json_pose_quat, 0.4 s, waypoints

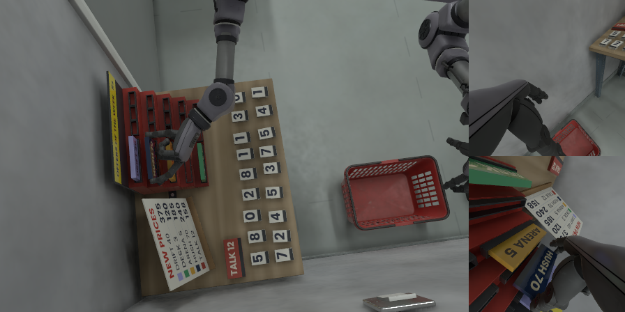R 402 -504 182, 23 -96 -17, 96 25 -12, 96, tips 14 2 125, 28 128 112, 5 122 123, -11 33 67, -26 32 63. L 334 257 187, -17 -8 -98, -98 -10 18, 96, tips 15 12 123, 26 -105 124, 5 -106 125, -16 -106 122, -40 -102 103. Base. Camera 590 -263 1101, -22 -3 -98, -13 99 0
{"right": {"position": [0.402, -0.504, 0.182], "rotation": [0.481, 0.438, 0.629, -0.427], "gripper": 0.096, "thumb": [0.014, 0.002, 0.125], "index": [0.028, 0.128, 0.112], "middle": [0.005, 0.122, 0.123], "ring": [-0.011, 0.033, 0.067], "little": [-0.026, 0.032, 0.063]}, "left": {"position": [0.334, 0.257, 0.187], "rotation": [0.088, 0.741, -0.664, -0.036], "gripper": 0.096, "thumb": [0.015, 0.012, 0.123], "index": [0.026, -0.105, 0.124], "middle": [0.005, -0.106, 0.125], "ring": [-0.016, -0.106, 0.122], "little": [-0.040, -0.102, 0.103]}, "base": [0.000, 0.000, 0.000]}

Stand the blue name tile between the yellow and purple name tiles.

{"right": {"position": [0.400, -0.505, 0.180], "rotation": [0.480, 0.437, 0.628, -0.428], "gripper": 0.093, "thumb": [0.014, 0.013, 0.126], "index": [0.029, 0.128, 0.112], "middle": [0.005, 0.111, 0.126], "ring": [-0.010, 0.033, 0.068], "little": [-0.025, 0.032, 0.063]}}
